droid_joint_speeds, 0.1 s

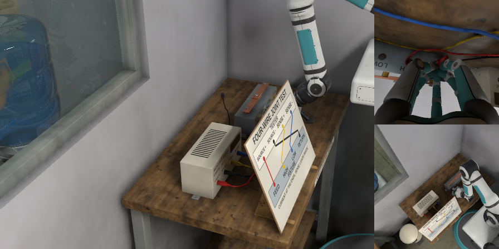R joints 8 62 136 -6 -62 -53, 478 -36 55, 70 0 -72, 46 76 45, 3, tips 0 -12 145, 16 2 145, 5 6 143, -5 7 143, -5 -3 142. Torso joints 835. Base. Camera -12 1611 1069, 38 -77 -51, -91 -42 -5

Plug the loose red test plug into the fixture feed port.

[0.03, 0.00, -0.04, -0.10, 0.05, 0.02, 0.97, 0.000, 0.000, 0.000, 0.000, 0.000, 0.000, 0.000, 0.000, 0.000, 0.000, 0.000, 0.000, 0.000, 0.000, 0.000, 0.000, 0.000, 0.000, 0.00]
